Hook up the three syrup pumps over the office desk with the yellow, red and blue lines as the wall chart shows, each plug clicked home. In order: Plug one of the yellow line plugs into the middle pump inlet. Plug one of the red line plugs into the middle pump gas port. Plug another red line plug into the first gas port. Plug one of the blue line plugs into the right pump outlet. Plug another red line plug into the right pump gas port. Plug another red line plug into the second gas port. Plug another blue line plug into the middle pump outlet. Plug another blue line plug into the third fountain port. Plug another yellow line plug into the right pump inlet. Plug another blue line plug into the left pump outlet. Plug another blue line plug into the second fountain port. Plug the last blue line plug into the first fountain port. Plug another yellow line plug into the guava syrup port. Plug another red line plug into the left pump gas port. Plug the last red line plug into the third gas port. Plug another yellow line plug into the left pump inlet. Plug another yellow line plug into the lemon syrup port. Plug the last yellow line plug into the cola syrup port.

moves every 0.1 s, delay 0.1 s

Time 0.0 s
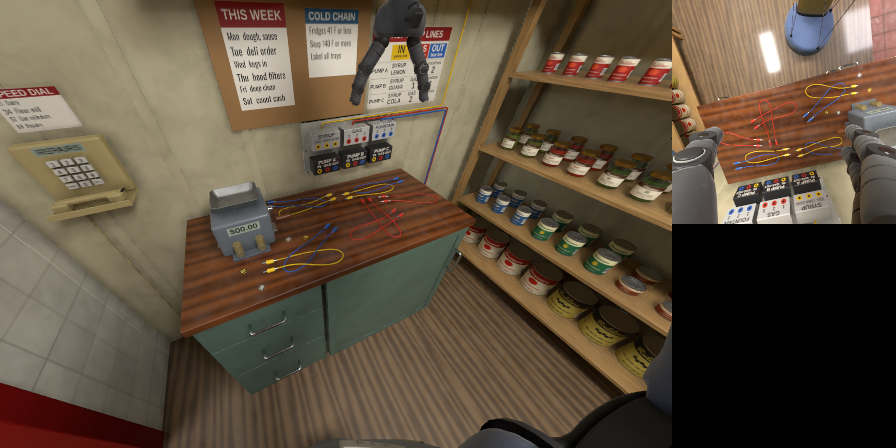C541 R533531413500600499401500487152t500408677i515590678m485590678e593443317

R499499498
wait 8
R498500499t500501500i500499500m500499500
R496510499501500500500t500509500i500491500m500491500
R493523499t500512500i500488500m500488500
R490537500502500500500t500511499i500489499m500489499
R486546501503500500500t500508499i500490499m500490499e516522520
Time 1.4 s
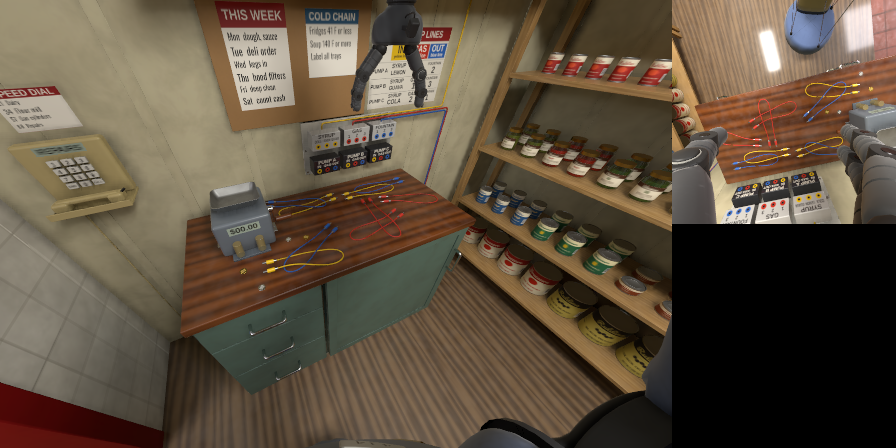C541 R531536413500600500401500487142t500416677i515582679m485582679e595446320

R480548501503500501500t500507500i500489500m500489500e511521521
R473545500503500501500t500506500i500488500m500488500e504521523
R468542501504500501500t500506500i500488500m500488500e497521525
R463539502504500501500t500507500i500488500m500488500e491521526
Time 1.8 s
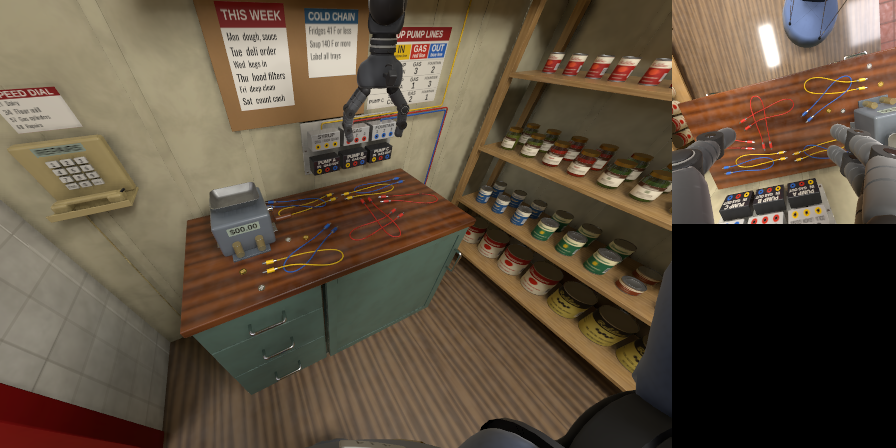C541 R521560414500600504401501487116t500427677i515566678m485566678e597456331

R459535503503500501500t500508500i500488500m500488500
R456531504503500501500t500508500i500488500m500488500e485528533
R453527505504500501500t500509500i500488498m500488498e481528532
R452524505504500502500t500509500i500488493m500488493e474521526
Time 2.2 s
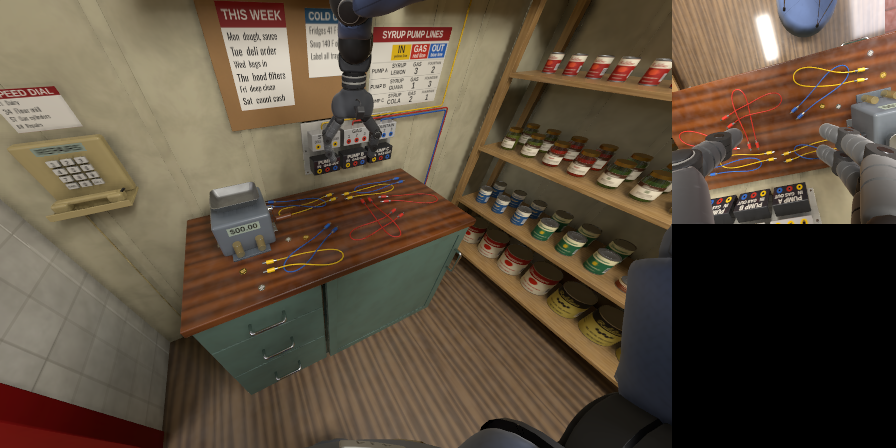C541 R507573416500600508401501487096t500435677i515554678m485554678e591463340

R451521503503499501500t500510500i500488487m500488487e468514521
R452518503503499501500t500510500i500487485m500487485e466513519
R461514503503500501500t500510498i500489489m500489489e473512515
R473510502t500512490i500490494m500490494e482510511
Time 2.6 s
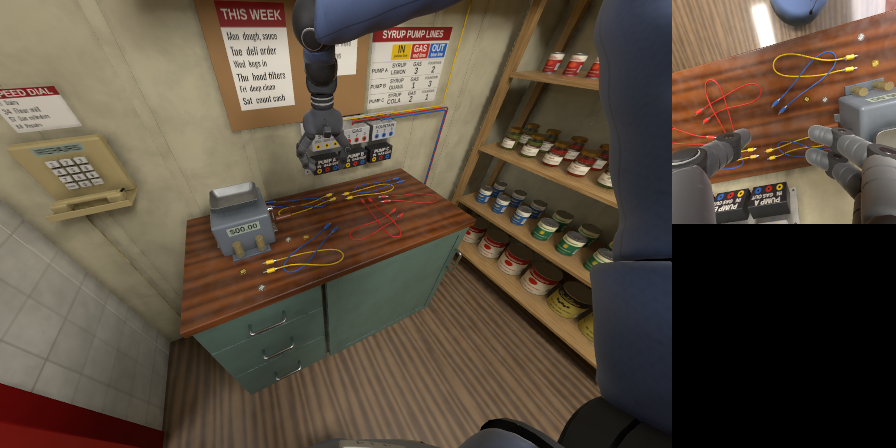C541 R484584419499599512401501487064t500448677i515535663m485535663e574470351

R487503500t500512485i500491498m500491498
Rt500512485i500494500m500494500
R500499498t500510491i500495500m500495500
Rt500508496i500495500m500495500
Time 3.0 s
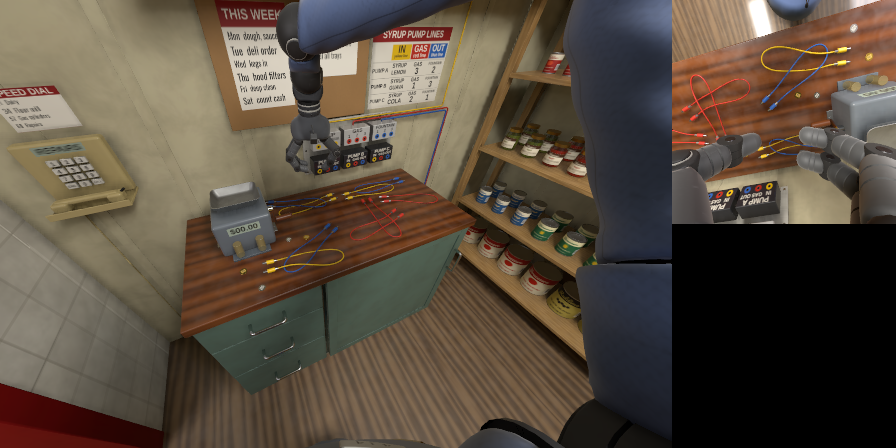C541 R480586419498599513401500487038t500464661i515525660m485525660e572471352

Rt500506499
R498499499t500505500i500498500m500498500
R498498499t500507500
R498498498t500504499i500499499m500499499
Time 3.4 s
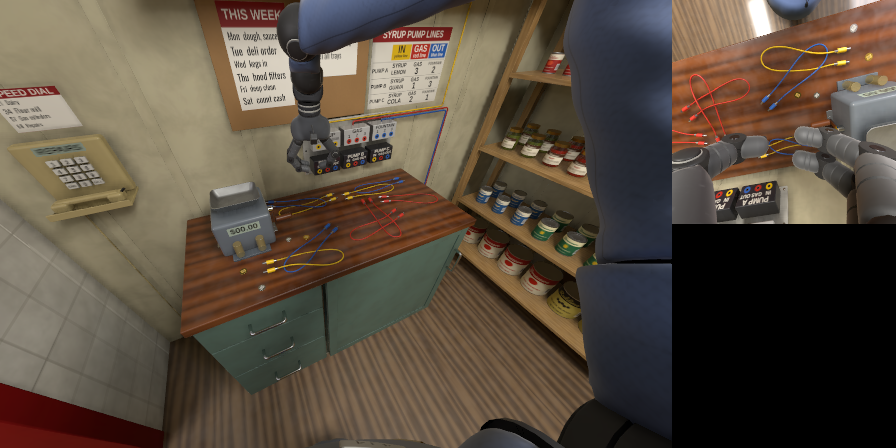C541 R479586419498599514401500487026t500472659i515521660m485521660e572471352

R498498498t500502500i500499500m500499500
Rt500501499i500498499m500498499
Rt500505498i500496499m500496499
Rt500501500i500499500m500499500
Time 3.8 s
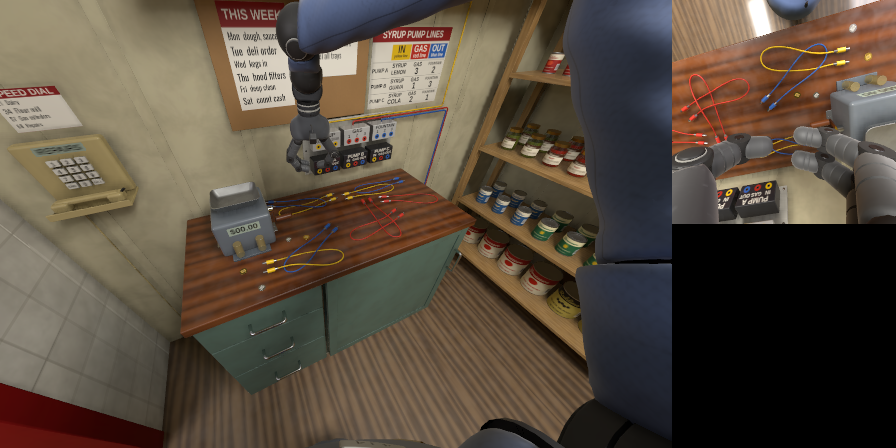C541 R479586419498599514401500487021t500476658i515520659m485520659e572471352

Rt500501501i500502501m500502501 B501498501
B504492506
B510482514
B516473521
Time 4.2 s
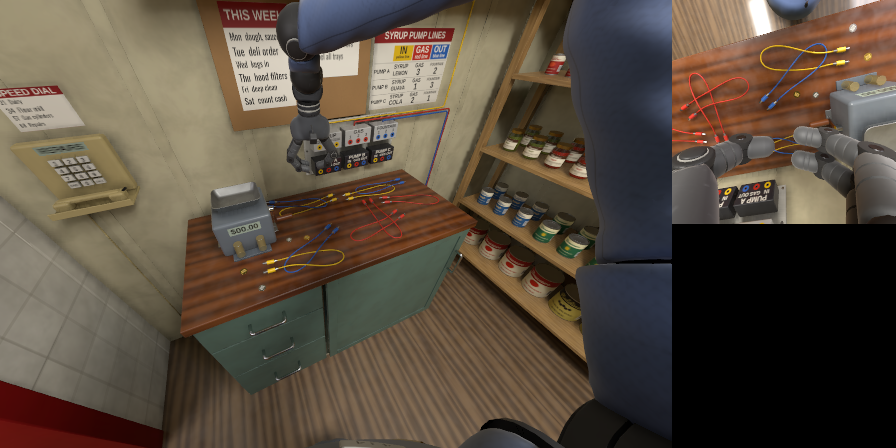C540 R479586420498599514401500487020t500478658i515520660m485520660e573471352

B520465527
B524458533
B527452537
B529450539
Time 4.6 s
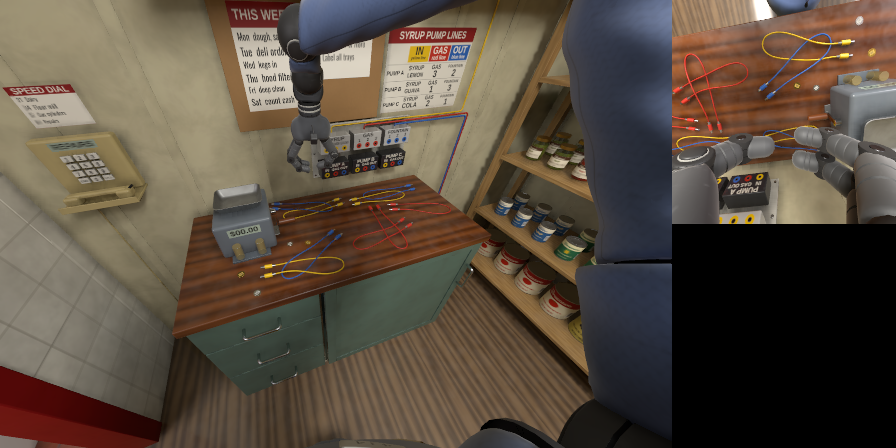C541 R479586420498599513401500487020t500478658i515521660m485521660e572471350

B530449540
B530449539
B528452537
B524458533
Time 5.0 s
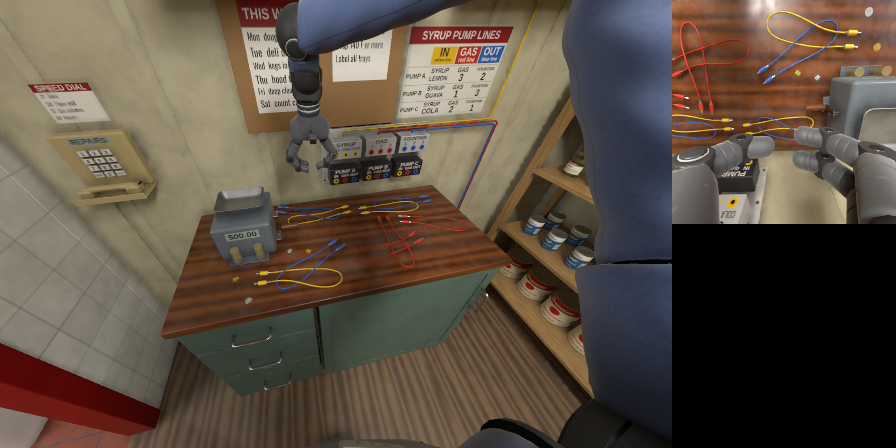C541 R479586419498599513401500487020t500478658i515521660m485521660e571471349

B520464528
R497497496 B515472521
B510482513
B505492506
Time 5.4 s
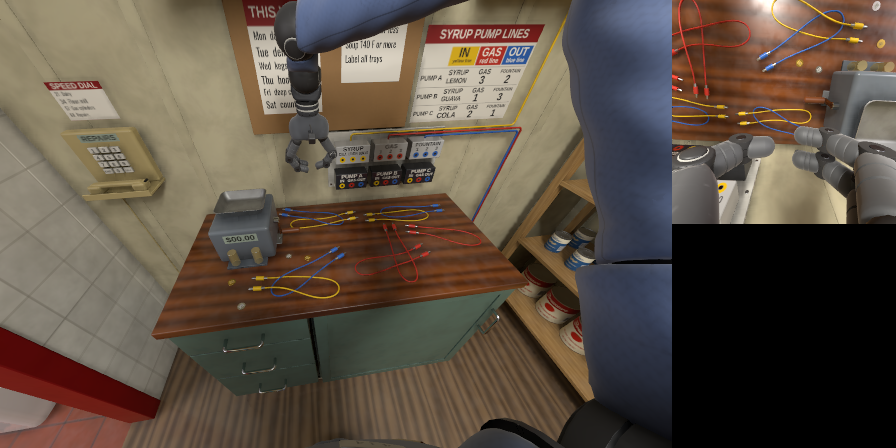C541 R478586418498599513401500487020t500478658i515521660m485521660e570470351

hold
hold
hold
hold
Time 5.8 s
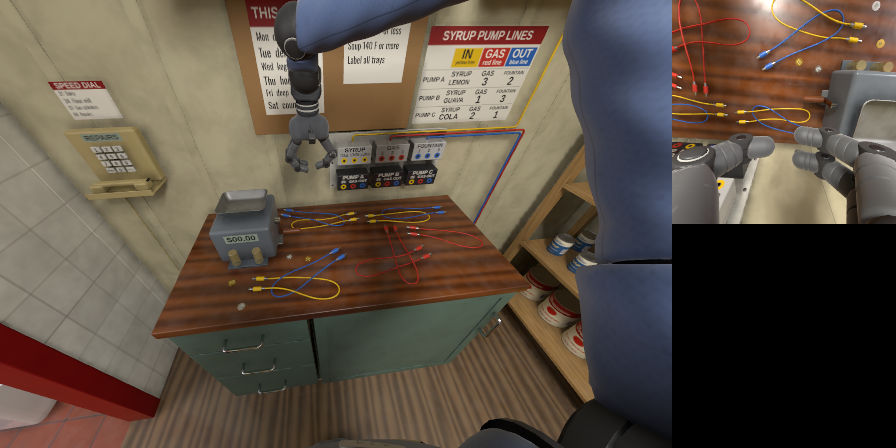C541 R479586419498599514401500487020t500478658i515521660m485521660e572470352

R501499500
R499494499e499498502
R498486498e498490502
R498478498e499483502
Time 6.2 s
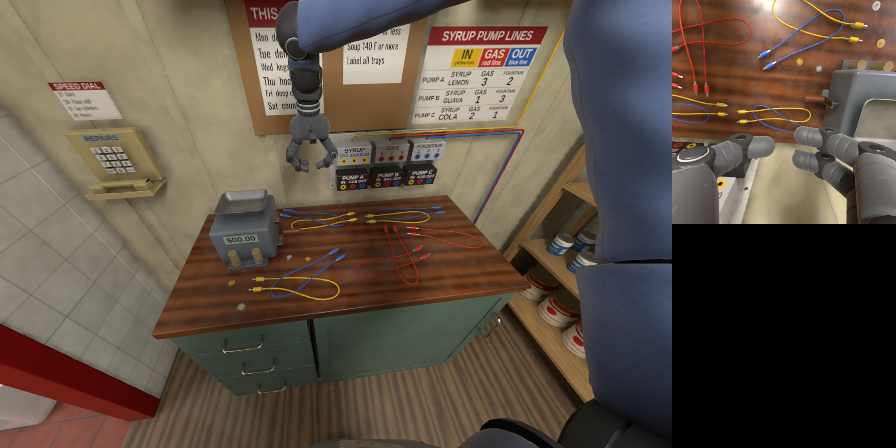C541 R479586419498599513401500487020t500478658i515521660m485521660e571470351

R498476498e499481502
R499477498e499482502
R499483499e499485503
R499490499e499492503
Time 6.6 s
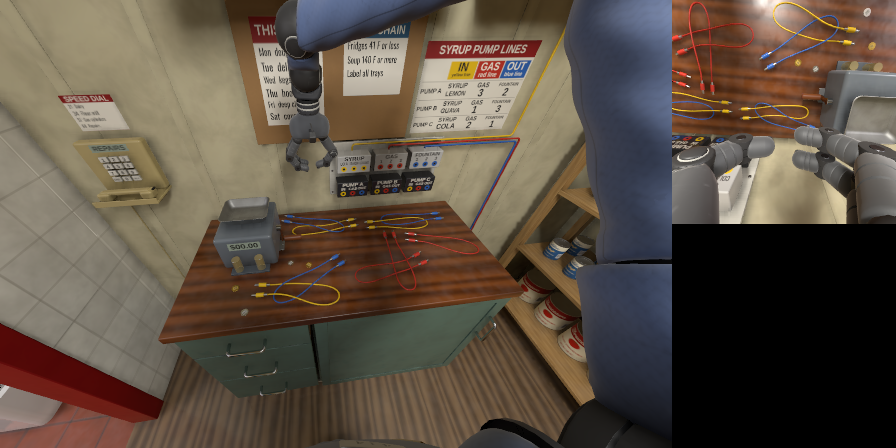C541 R479585419498599514401500487020t500478658i515521660m485521660e572470352

hold
hold
hold
hold
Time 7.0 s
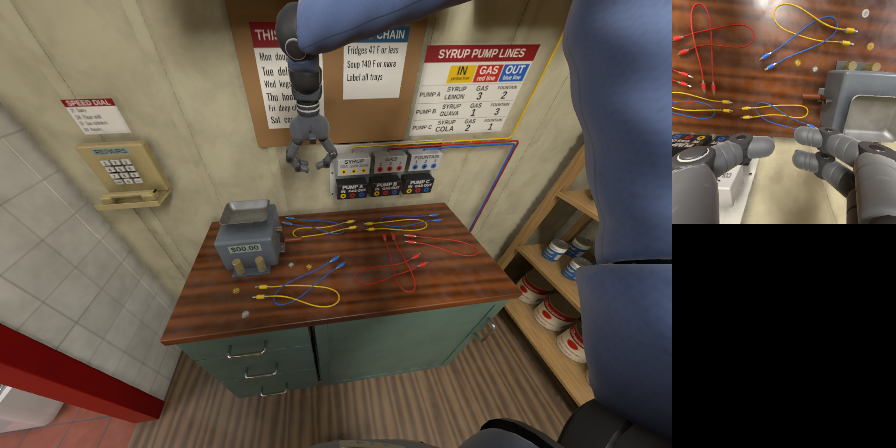C541 R479586419498599513401500487020t500478658i515521660m485521660e572471352

R507506500500499500500
R517514504500497500500
R526522507500490500500
R532527509501482499500
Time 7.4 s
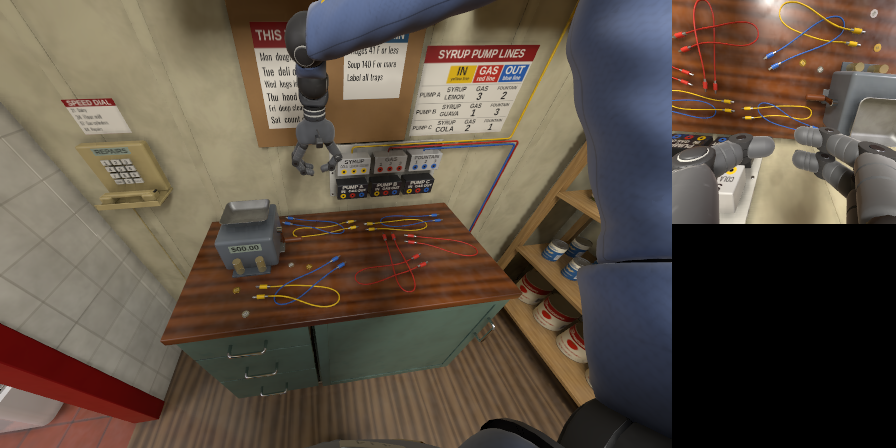C541 R486592421497599513402500480021t500478658i515521660m485521660e578474353

R539533510501476499500e536525509
R544537511500473499500e542532510
R546540513500471499500e546540510
R546540513501471499500e544542508
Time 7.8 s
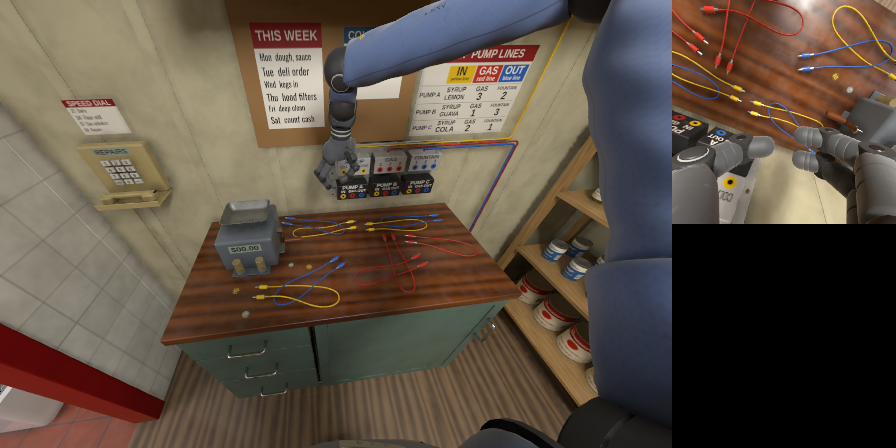C541 R501606426494599512414501448021t500478658i515521660m485521660e590482355

R546540513501471499500e544544506
R546539512501471499500e542546505
R546539512502471499500e538543502
R545539513502471500500e534541500
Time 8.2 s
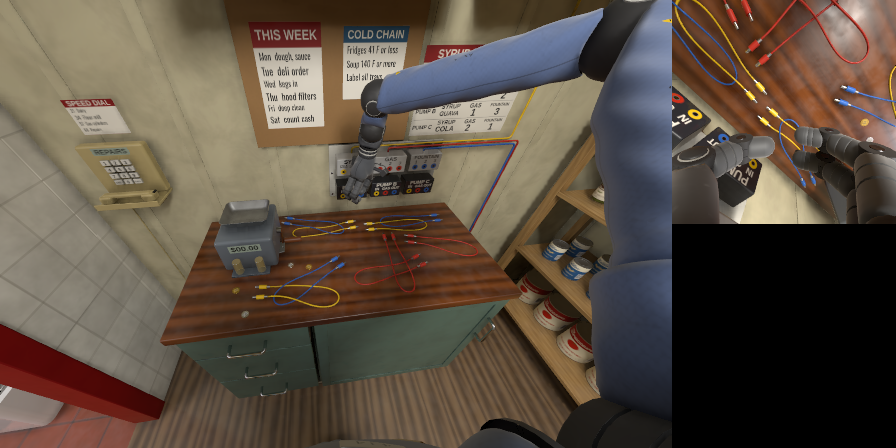C541 R524626432490599509450502414021t500478658i515521660m485521660e612504357

R545541513501471500500e529539500
R544541513501471499500e524540501
R540542512502472499500e519538501
R535543510502474500500e514536502
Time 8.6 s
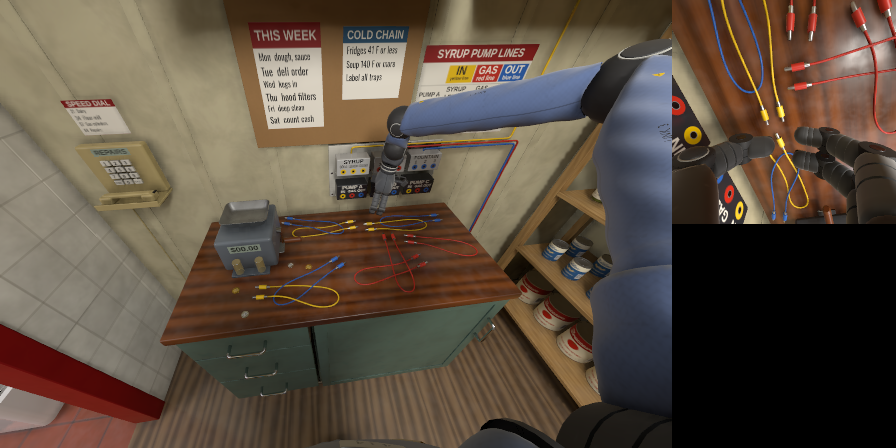C541 R543645438487599504491503400021t500478658i515521660m485521660e623520357

R525538507501480500500e509536504
R513531504501487499500
R502526501501493499500
R495520499
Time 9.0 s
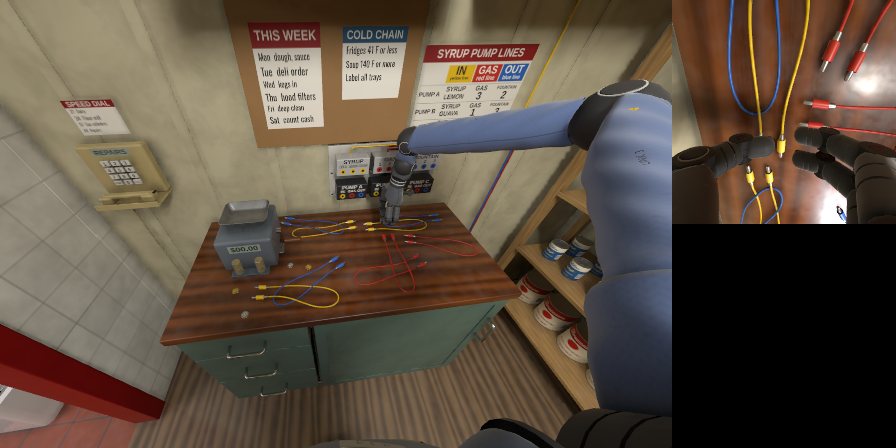C541 R550659440486599502513503401021t500478658i515521660m485521660e625530358

R495510498501500500500
hold
hold
R499498499
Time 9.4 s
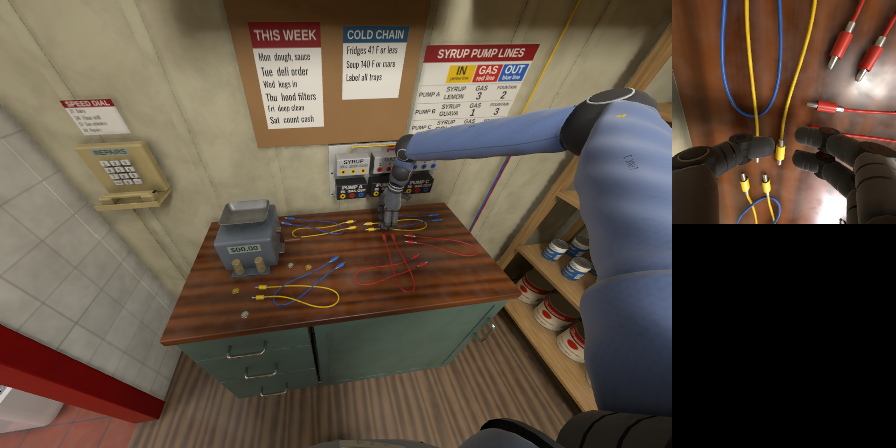C541 R549664440486599502513504401021t500478658i515521660m485521660e624533359

hold
hold
hold
hold
hold
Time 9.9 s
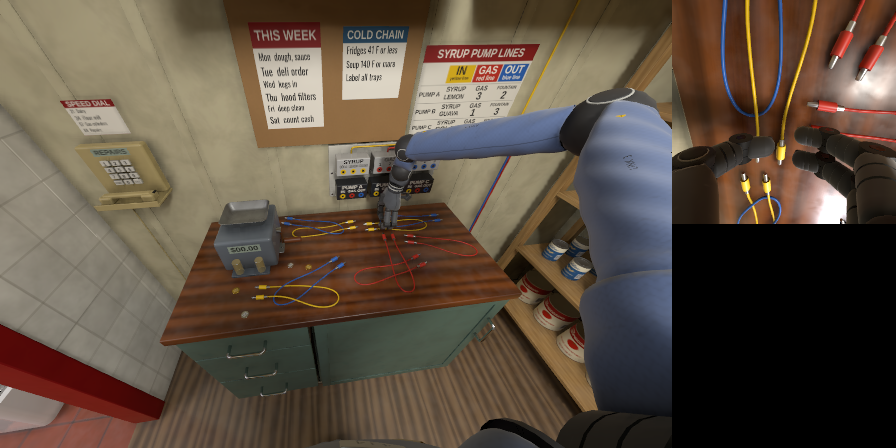C541 R549664440486599502513504401021t500478658i515521660m485521660e624533360

R499499499
R497500499
R495502499
R495502499500501500500
R495502499
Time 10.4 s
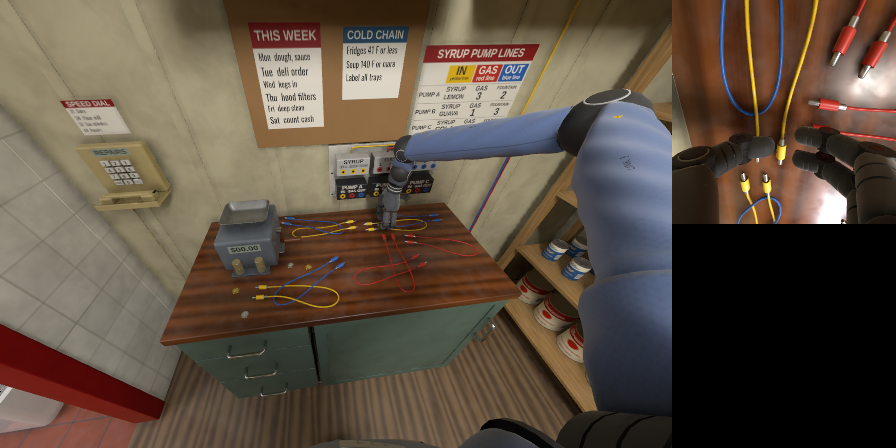C541 R548665441486599502513504401021t500478658i515521660m485521660e623533360

R495502499
R495503498
R496503498
R495502499
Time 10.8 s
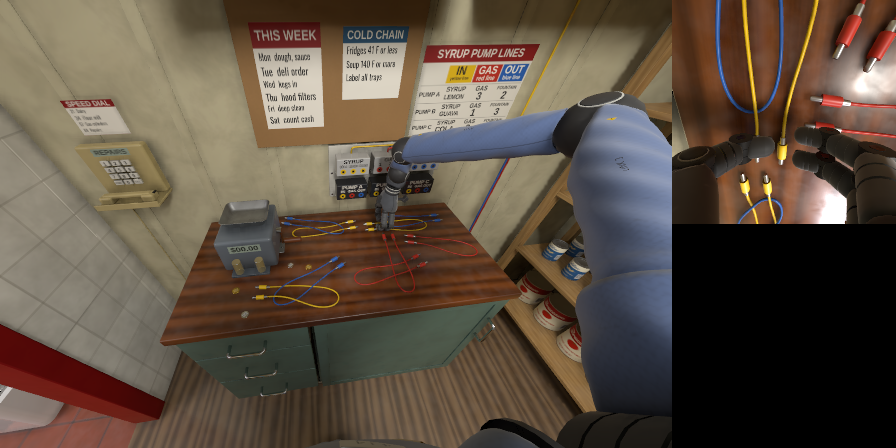C541 R546667441486599502512504401021t500478658i515521660m485521660e622534361

R495502499
R495502499
R496502499501501500500
R495502499
